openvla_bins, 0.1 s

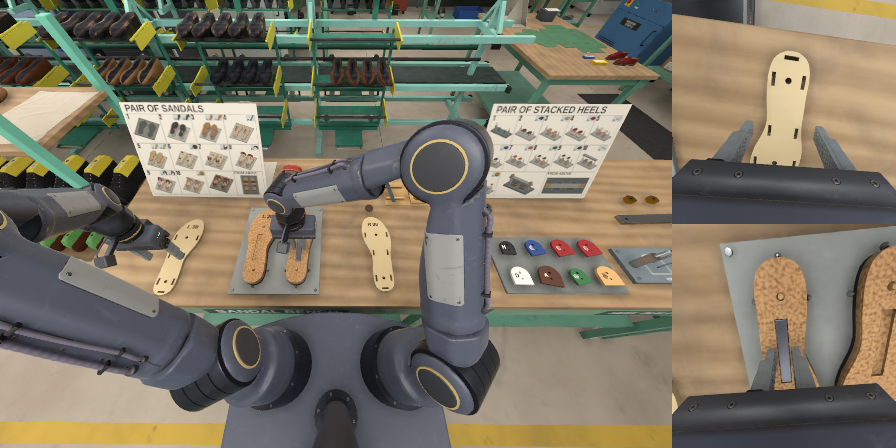R -109 61 657, -1 56 83, -100 0 0, 19. L -482 87 625, 0 56 83, -100 3 -1, 76. Base. Head 0 56. Camera 626, 0 -56 -83

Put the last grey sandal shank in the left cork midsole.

129 125 125 128 128 128 64 128 128 128 128 128 128 177 128 128 128 128 128
